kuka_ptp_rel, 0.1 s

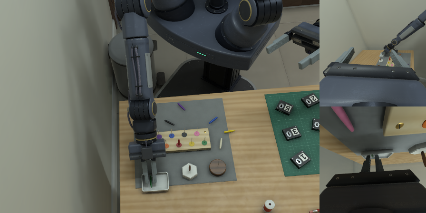R joints -27 78 -4 60 1 3 -19, 676 179 22, 58 48 -66, -64 77 0, 13. L joints 54 -16 -25 130 71 89 22, 284 373 343, 93 -36 -7, -36 -84 -40, 110. Torso joints 499. Camera 987 503 1159, -41 -34 -85, -57 82 -5

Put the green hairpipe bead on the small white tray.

R: PTP_REL {A1 -3.11, A2 -2.31, A3 -3.23, A4 2.51, A5 1.96, A6 0.35, A7 2.70}
L: PTP_REL {A1 0.02, A2 0.03, A3 -0.06, A4 -0.01, A5 -0.03, A6 0.07, A7 -0.04}
